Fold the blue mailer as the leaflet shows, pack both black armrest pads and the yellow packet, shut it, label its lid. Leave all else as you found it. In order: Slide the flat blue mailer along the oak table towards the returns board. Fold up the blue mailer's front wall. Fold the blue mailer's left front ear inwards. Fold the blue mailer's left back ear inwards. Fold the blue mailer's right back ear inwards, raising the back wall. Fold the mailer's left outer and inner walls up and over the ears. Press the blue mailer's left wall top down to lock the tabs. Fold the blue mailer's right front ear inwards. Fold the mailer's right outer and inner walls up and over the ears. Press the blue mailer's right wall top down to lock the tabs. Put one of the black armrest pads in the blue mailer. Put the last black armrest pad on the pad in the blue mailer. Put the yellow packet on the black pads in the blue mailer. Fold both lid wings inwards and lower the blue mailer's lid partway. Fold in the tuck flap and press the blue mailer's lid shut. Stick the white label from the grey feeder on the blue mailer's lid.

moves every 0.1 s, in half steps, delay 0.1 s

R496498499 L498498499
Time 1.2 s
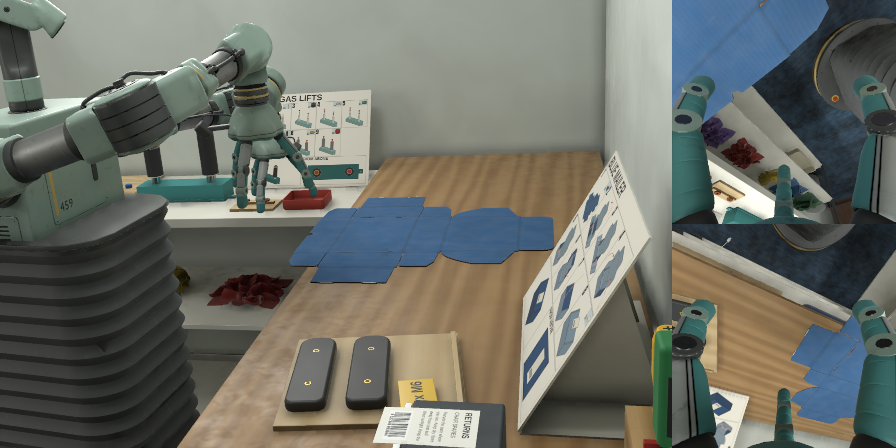C517 R458588590500600500534500594142t500418647i571541647m429541647e422542531 L456615671500600500465500406142t500582647i571459647m429459647e431573734

R496492499 L498492499
R496478499e501482503 L496478499e503484499
R498458499e501464503 L496458499e503464499
R498442499e501446503 L496442499e503446499
R496436499e500442504 L496436499e503442499
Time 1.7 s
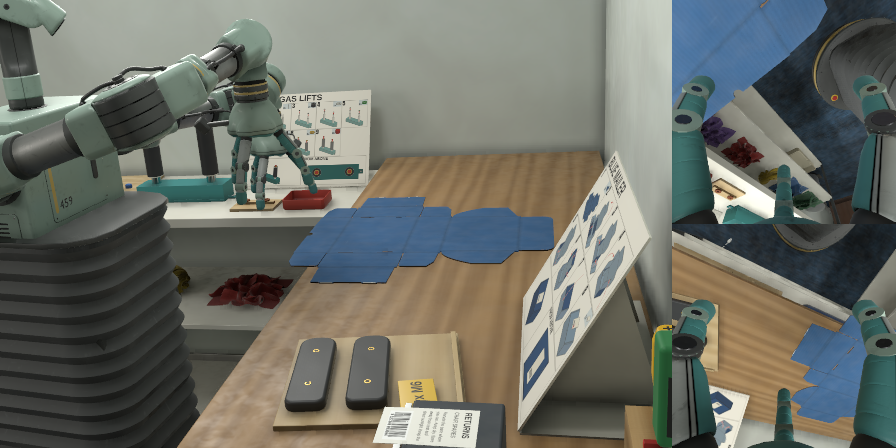C517 R459584590500600500534500594142t500418647i571541647m429541647e422537532 L456610671500600500465500406142t500582647i571459647m429459647e431568734

R496440499e500444504 L496438499e503446497
R496450499e501452503 L498448499e503450499
R498468499e504468501 L498466499e500464500
hold
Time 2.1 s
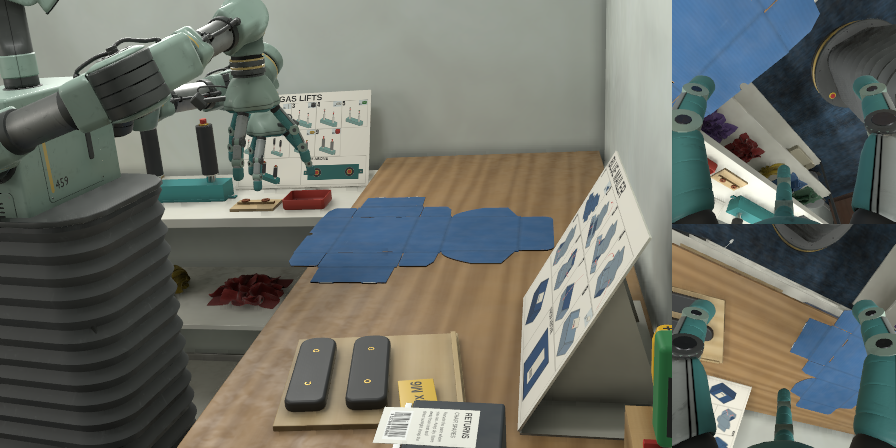C517 R458574590500600500534500594142t500418647i571541647m429541647e422528532 L456601671500600500465500406142t500582647i571459647m429459647e431559734

hold
hold
hold
hold
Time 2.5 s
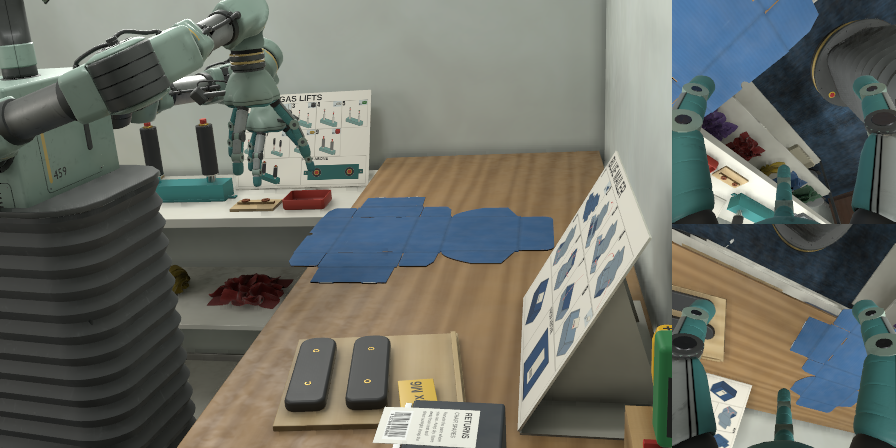C517 R459573590500600500534500594142t500418647i571541647m429541647e422528531 L456600671500600500465500406142t500582647i571459647m429459647e431559734

hold
B500504501
B501513504
B501526507
B501538511
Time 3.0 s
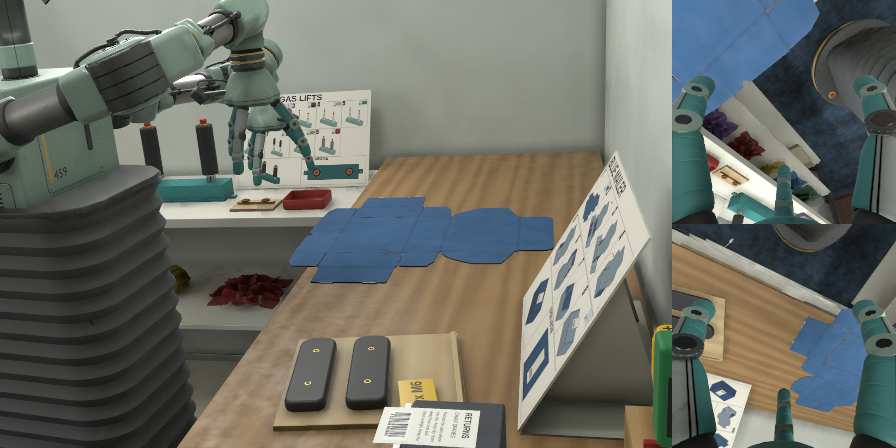C517 R459573591500600500534500594142t500418647i571541647m429541647e423528534 L456599672500600500466500406142t500582647i571459647m429459647e431559736

B501548514
B502554516
B502557516
B502557516
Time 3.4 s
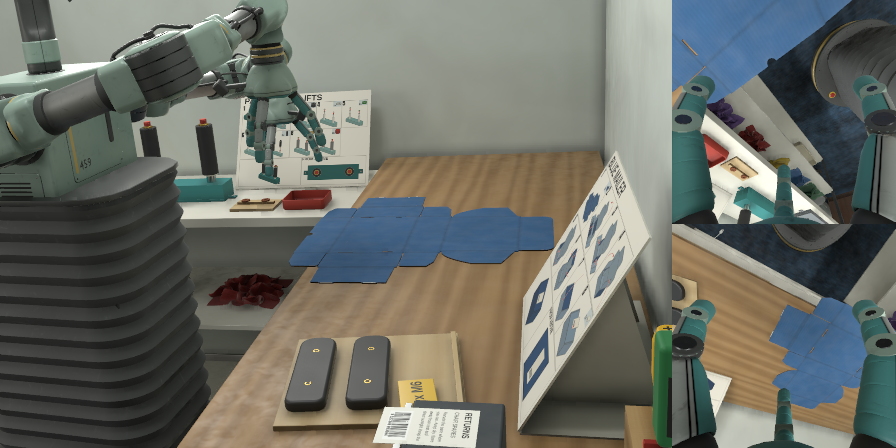C517 R468573617500600500530500595142t500418647i571541647m429541647e436528560 L462600698500600500470500405142t500582647i571459647m429459647e433559762

B501555516
B501549514
B501540512
B501528509
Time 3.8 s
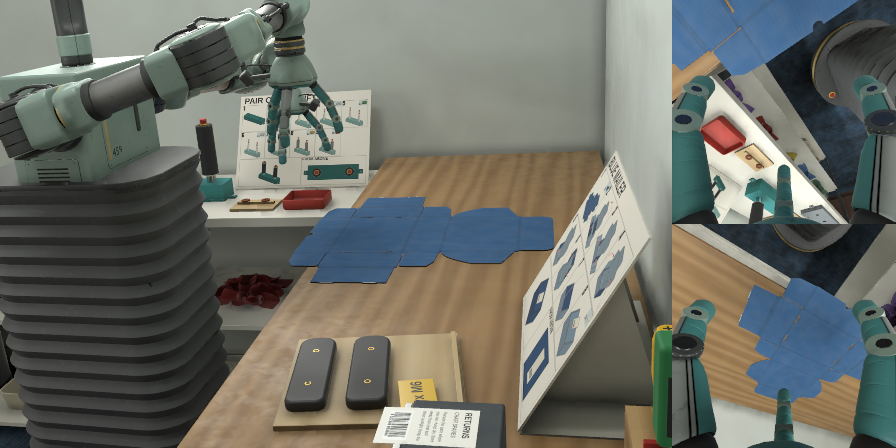C517 R475573642500600500526500597142t500418647i571541647m429541647e445528581 L466600722500600499474499404142t500582647i571459647m429459647e435559784

B501516505
hold
hold
hold
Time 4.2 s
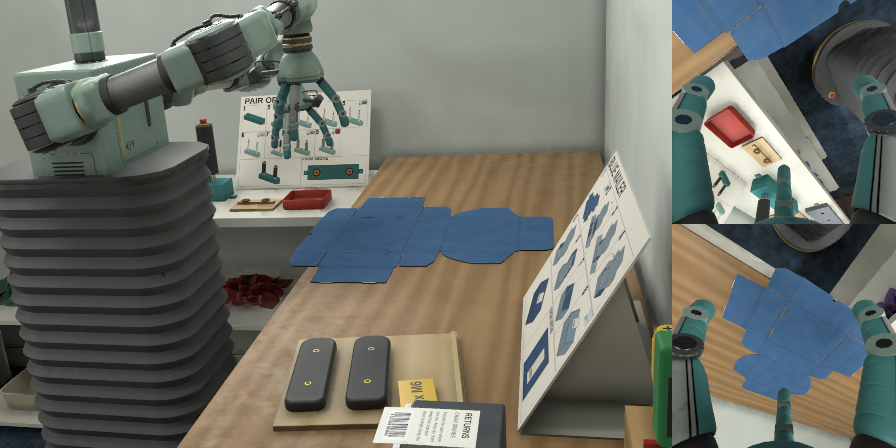C517 R477573649500600500525500597142t500418647i571541647m429541647e447528585 L467600729500600499475499403142t500582647i571459647m429459647e436559788

hold
hold
hold
hold
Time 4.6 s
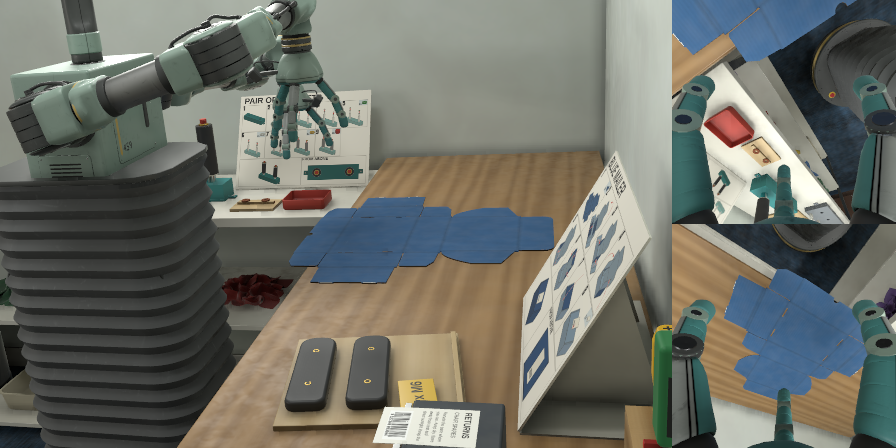C517 R477573649500600500525500597142t500418647i571541647m429541647e447528587 L467600729500600500475500403142t500582647i571459647m429459647e435559789

hold
hold
hold
hold
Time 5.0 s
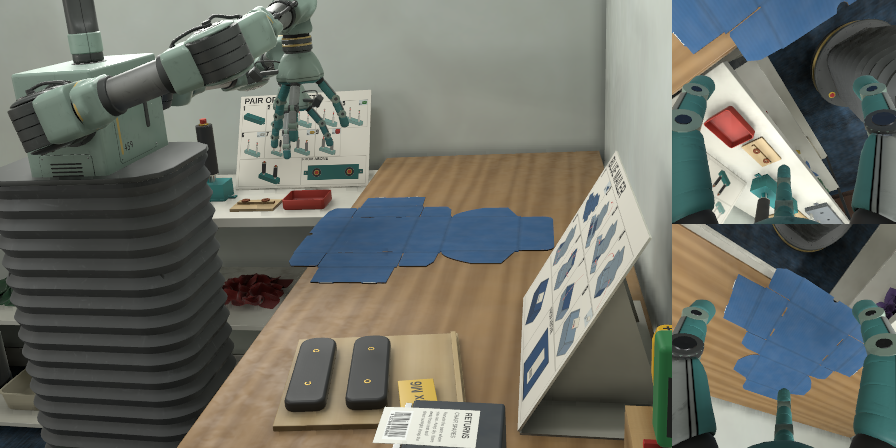C517 R477573648500600500525500597142t500418647i571541647m429541647e447528586 L467600729500600500475500403142t500582647i571459647m429459647e435559789

hold
E498500
E482502
E453505
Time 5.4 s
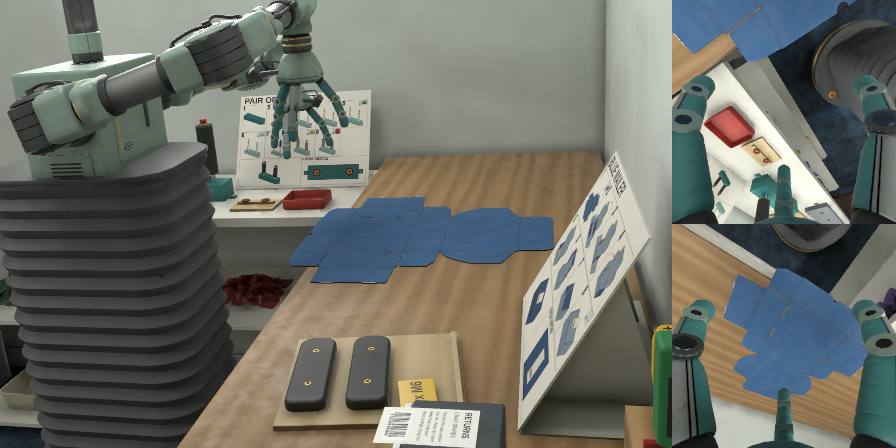C517 R477573649500600500525500597142t500418647i571541647m429541647e447528586 L467600729500600500475500403142t500582647i571459647m429459647e435559789

E418509
E387512
E369514
E367515
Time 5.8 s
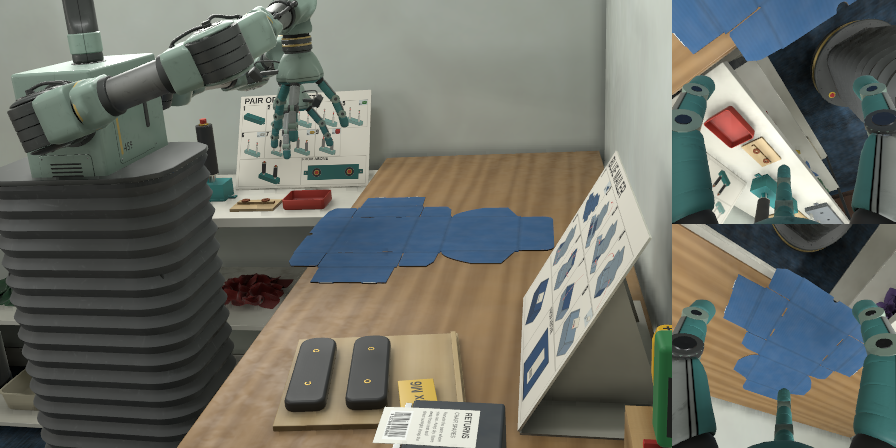C517 R477573648500600500525500597142t500418647i571541647m429541647e447528586 L467600729500600500475500403142t500582647i571459647m429459647e435559789

E383513
E415510
hold
hold
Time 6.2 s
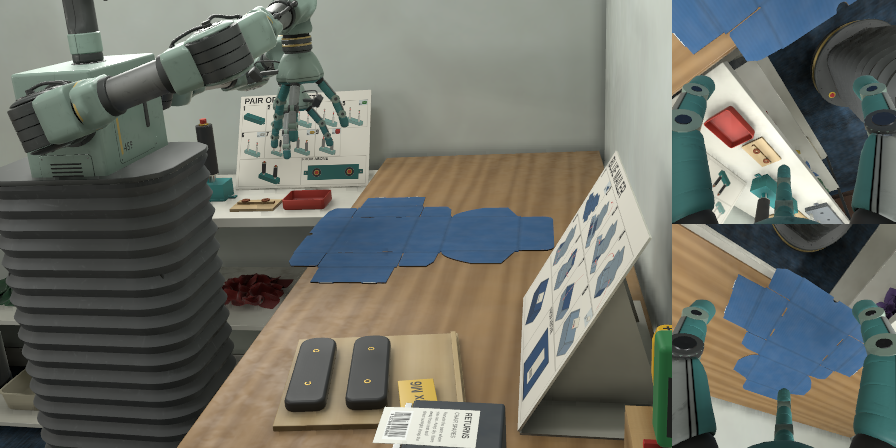C517 R477573648500600500525500597142t500418647i571541647m429541647e447528586 L467600729500600500475500403142t500582647i571459647m429459647e435559789

hold
hold
hold
hold
hold
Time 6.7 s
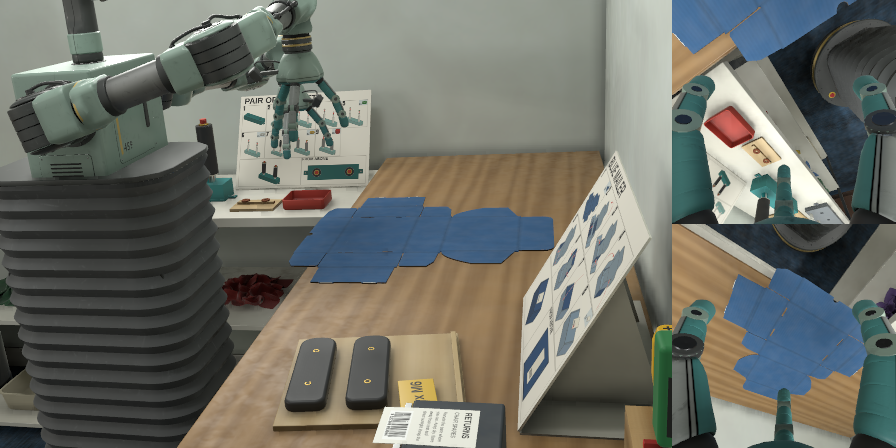C517 R477573648500600500525500597142t500418647i571541647m429541647e447528586 L467600729500600500475500403142t500582647i571459647m429459647e435559789

R526526483507504497500t500507500i494496500m506496500 L530504494493458494500t500492500i493504500m507504500
R554556469515508494500t500512500i490494500m510494500 L562512492485416491500t500488500i489506500m511506500
R579582455520514492500t500511500i490494500m510494500 L589520490477382490500t500489500i490506500m510506500
R586588452522514491500t500509499i491495499m509495499 L596522487474376493500t500491500i491505500m509505500
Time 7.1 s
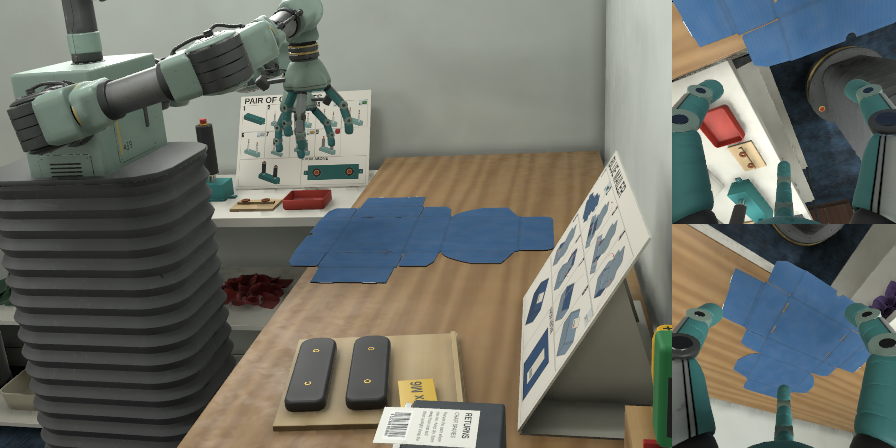C517 R485581645502600506528493596126t500429647i561535647m439535647e447535582 L475602728505600494512493401125t500571647i561465647m439465647e436561788

R587586454522514491500t500506500i491495500m509495500 L596522487470374495500t500494500i490506500m510506500
R585584455522514491500t500505500i490495500m510495500 L595520489467374498500t500495500i490506500m510506500
R583584455521514489500t500506500i496498500m504498500 L593520490464374502500t500495500i497502500m503502500
R581586456521514489500t500507500i496498500m504498500 L593520490459376506500t500493500i497502500m503502500e519560473
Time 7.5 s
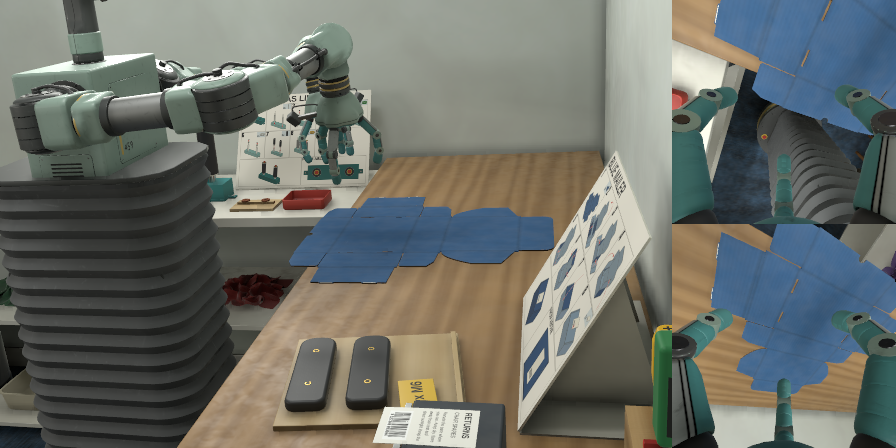C517 R498594639507598517535481592107t500436647i552530647m448530647e448546577 L491606726513598483569479431106t500564647i551470647m449470647e437566786

R583586455521514489500t500501500i497498500m503498500 L594522488456378509500t500499500i496502500m504502500e522570465
R583586455521514489500t500508501i482489499m518489499 L594522488453380513500t500492501i482510499m518510499e524576458
R583586455521514489500t500502500i499499500m501499500 L595522489451382518500t500497500i499500500m501500500
R580588457521512489500t500506500i496498500m504498500 L595522489448382521500t500493500i495503500m505503500
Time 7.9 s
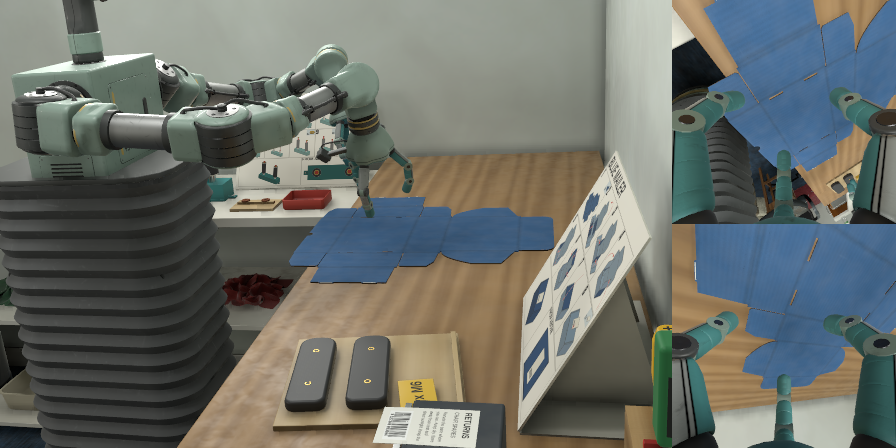C517 R515611631515594530541466585085t500444647i541524647m459524647e447563575 L510610723524592470597477510085t500556648i541476647m459476647e441580779

R568596466516510491500t500499499i508505500m492505500 L595522489445384524500t500501499i508496500m492496500
R550600475510506494500 L594522488442386528500
R528574489 L594522488439390531500
L594522488438392534500e537550427
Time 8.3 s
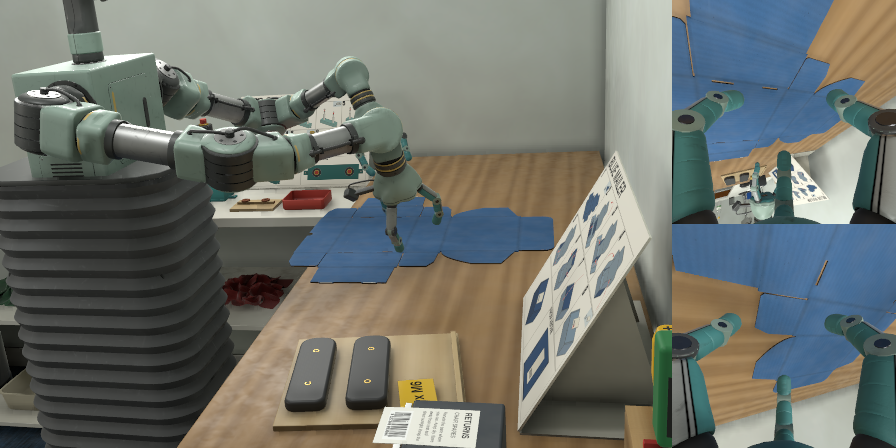C517 R526628626520591537543458580096t500443646i548528647m452528647e447573581 L527614721534585460569507572096t500557647i548473647m452473647e446592769

L592522488435396537500i501499500m499499500e537536431
R496498500 L591524489435402537500e537528431
L577546488447424530500
L558570489463450521500
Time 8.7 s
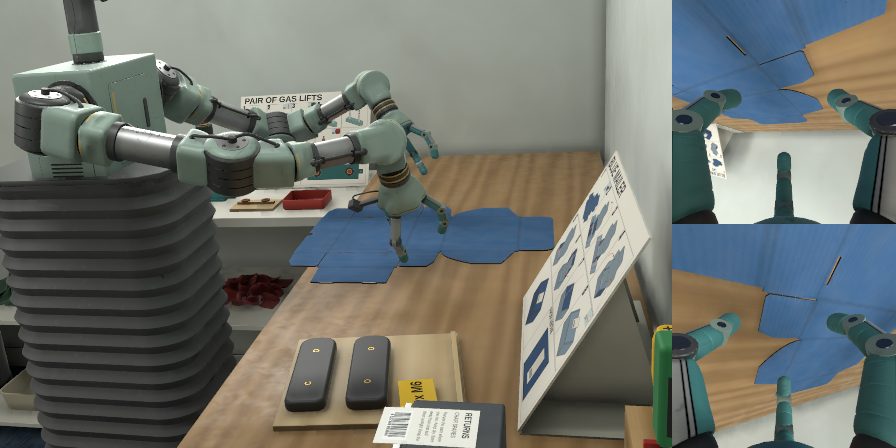C517 R526629626520591537543458580098t500443646i549528647m451528647e447574581 L543619719542576451515548587097t500557647i549472647m451472647e452598757

L534560493482474509500
L514532497
hold
hold
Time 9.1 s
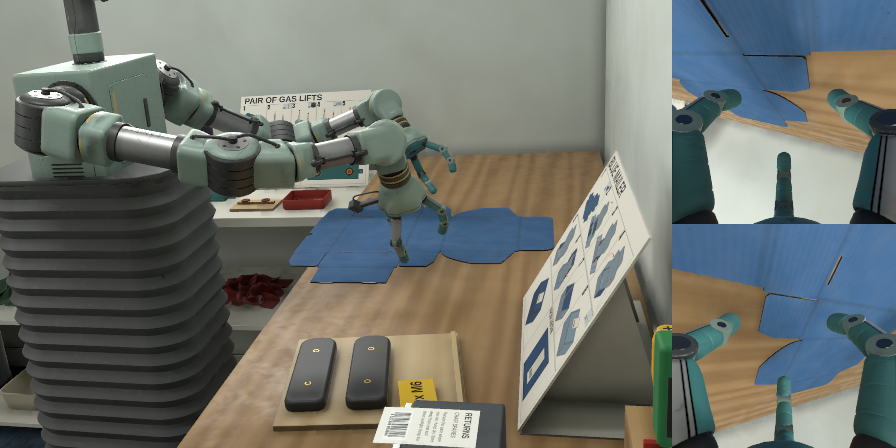C517 R526629626520591537543458580098t500443646i549528647m451528647e447574581 L548628719544574450503555583097t500557647i549472647m451472647e453601752

hold
hold
hold
R496494500 L497494497
R493492499 L497492497
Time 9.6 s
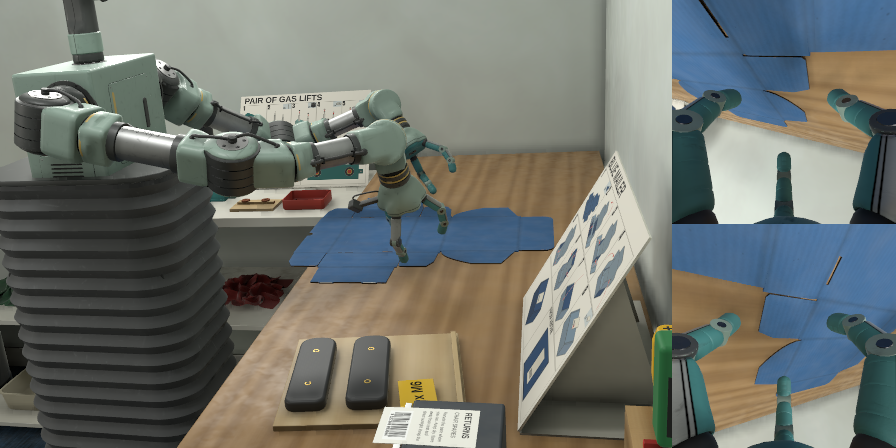C517 R526629626520591537543458580098t500443646i549528647m451528647e447574582 L548627718544574450503555584097t500557647i549472647m451472647e453601752

hold
hold
hold
hold
R494516502 L493514499
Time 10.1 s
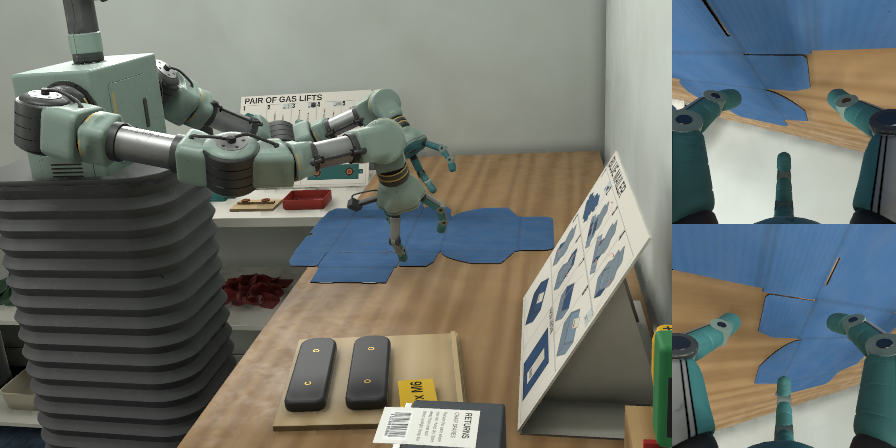C517 R526628626520591537543458580098t500443646i549528647m451528647e447574581 L548627718544574450503555584097t500557647i549472647m451472647e453601752

R491530506 L488530496
R486538508 L481536490
R482528509 L476526484
R477516507 L471516477
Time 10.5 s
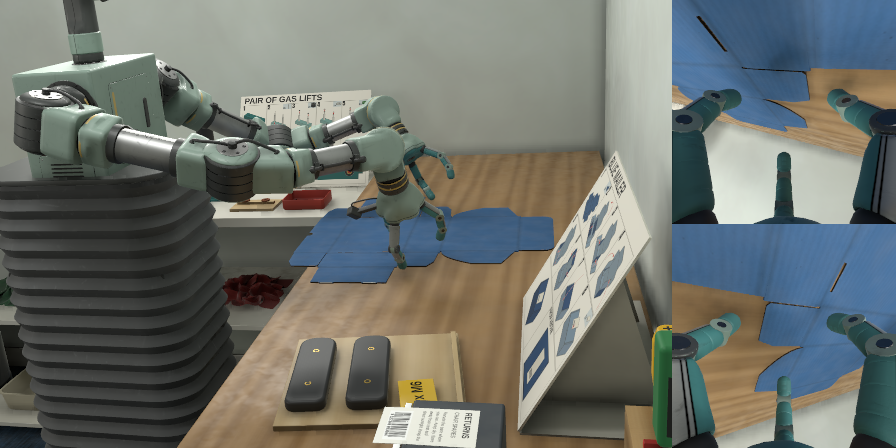C517 R525634627520591536543458580098t500443646i549528647m451528647e446577581 L545632717544574450503555584097t500557647i549472647m451472647e450605752

R474508506 L467508472
R472502494 L467504466499502503500e487508505
R469502482 L464500460500504506500
R466500464 L466500453500506511500
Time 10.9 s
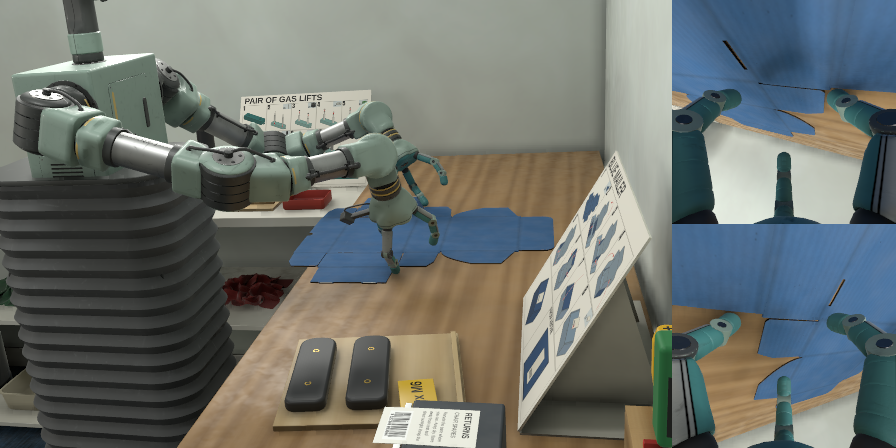C517 R521635627521591536543458580097t500443646i549528647m451528647e444579578 L541634713544574450503555584097t500557647i549472647m451472647e448607753

R464500454 L465500445500506515500
R461500447 L466500443499508518500
R461500442 L465500441499508518500
R461498442 L465500441499508518500
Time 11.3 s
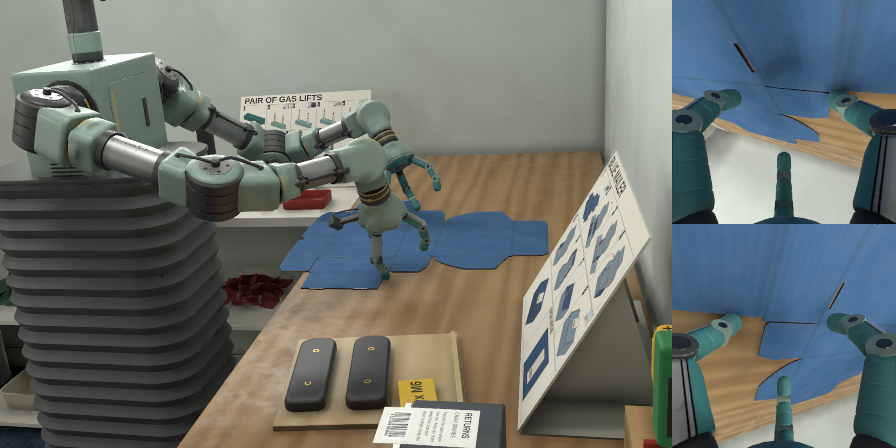C517 R516635620521591536543458580096t500444646i549528647m451528647e440581569 L535634705536578449502554584097t500557646i549472647m451472647e448607753

R461498442503500501500t500498501 L463500442500508517500
R460498445 L462500440502508516500
R462500444t500497501 L462500440502508516500
R462500444 L464502439502506516500e523488482
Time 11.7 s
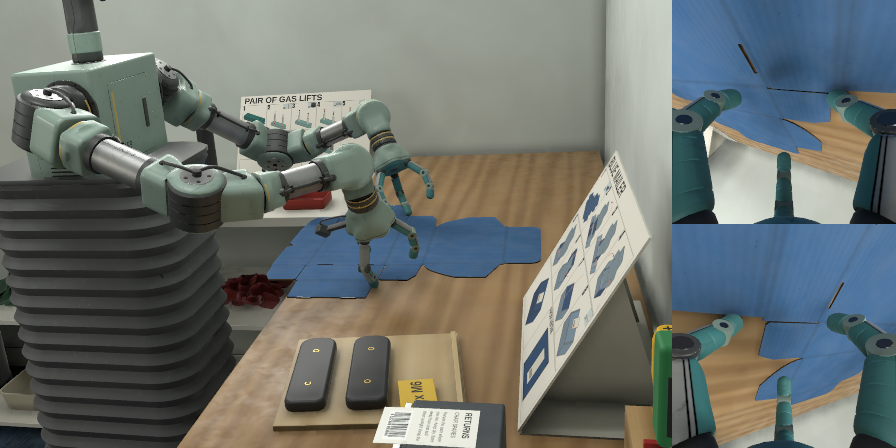C517 R509635609520591537543458580096t500445647i549528647m451528647e433582557 L529634694525582449500553585097t500556646i549472647m451472647e451605750

R461500442500500500500t500496500 L464502439502506516500
R460500443 L464502439504506516500
R460500445t500495499 L465502441504506516500
R464500450 L467502446505506513500
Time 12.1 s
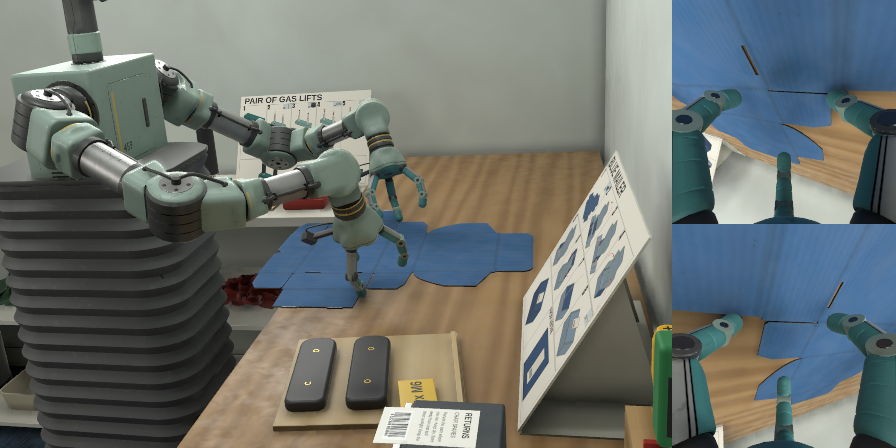C517 R502635600521591537543458580097t500444647i549528647m451528647e426582548 L523634684516585450499550586097t500556646i549472647m451472647e455604747

R471500456 L472502453505504511500t500501501
R473500461 L474502457504504509500e517488482
R476500467t500496500 L476502462503504507500e516488485
R481500473 L482502471t500501500
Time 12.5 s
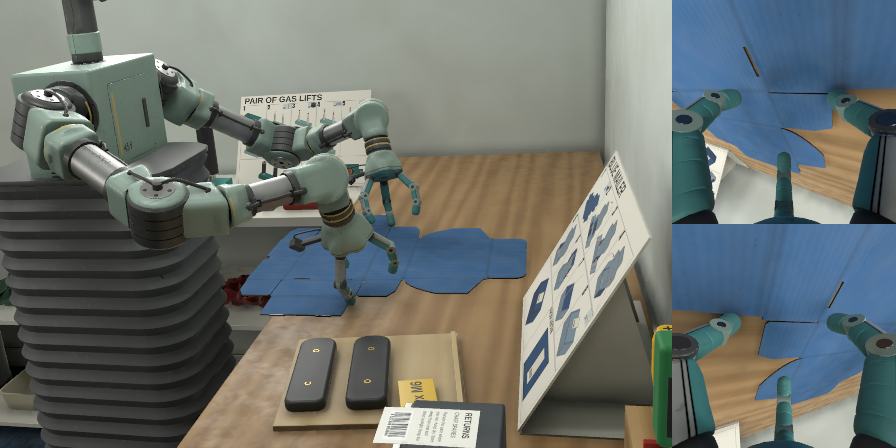C517 R498635593520591537543458580097t500443646i549528647m451528647e422582544 L519634677510588453498548588097t500557647i549472647m451472647e457603744

R489500483 L488502481500502504500
hold
hold
hold
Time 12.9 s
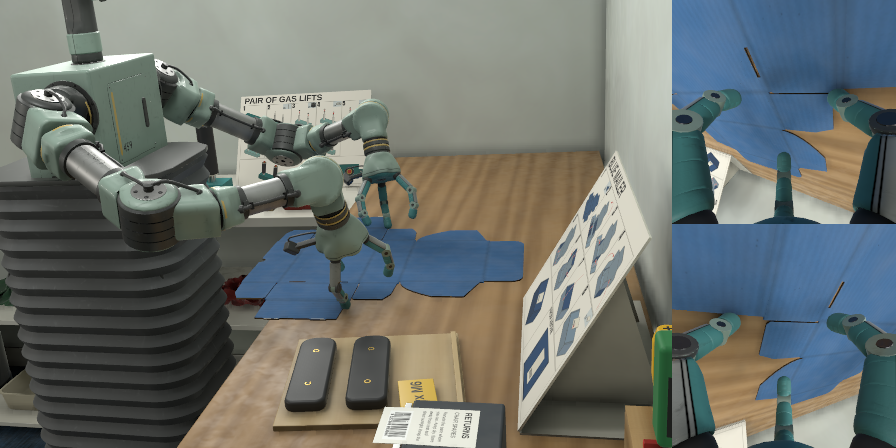C517 R497635590520591537543458580098t500443647i549528647m451528647e419582541 L517634675508588454498546589097t500557647i549472647m451472647e458601743

R497474503t500497500 L496474500i497502500m503502500
R500450511498496501500 L492450501i490506500m510506500
R504444537494486500500t500499500 L475438508494500500500
R511458569486472502500t500502500 L451448518490502502500t500499500i490506500m510506500
